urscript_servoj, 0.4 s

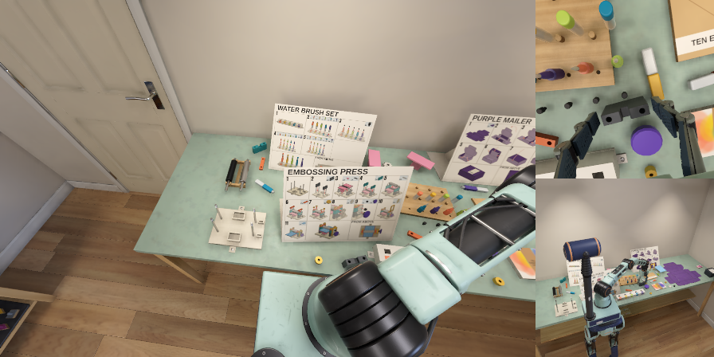R joints 57 75 -10 43 10 62 -68, 366 -593 45, 0 -1 -100, 7 -100 1, 94. Torso joints 428. Base. Head 6 53. Camera -6 143 756, 60 6 -80, 11 -99 0
servoj([0.9913, 1.3166, -0.1685, 0.7580, 0.1777, 1.0742, -1.1854])
rq_move(81)
set_torso([0.428])
set_base([0.000, 0.000, 0.0000])
set_head([0.1059, 0.9263])

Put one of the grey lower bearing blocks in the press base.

rq_move(131)
